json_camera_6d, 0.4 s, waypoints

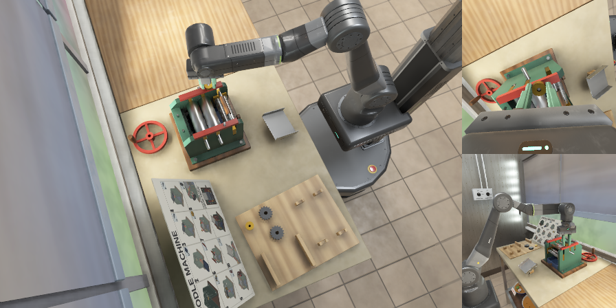R -76 -233 1069, 3 31 95, 100 -5 -2, 27. Base. Camera 1144, -3 -31 -95
{"arm": {"position": [-0.076, -0.233, 1.069], "rotation": [-0.042, -0.950, 0.311, 0.999, -0.049, -0.016], "gripper": 0.027}, "base": [0.000, 0.000, 0.000]}

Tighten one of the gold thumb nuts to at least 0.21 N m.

{"arm": {"position": [-0.076, -0.232, 1.069], "rotation": [0.724, -0.660, 0.199, 0.689, 0.681, -0.249], "gripper": 0.000}, "base": [0.000, 0.000, 0.000]}
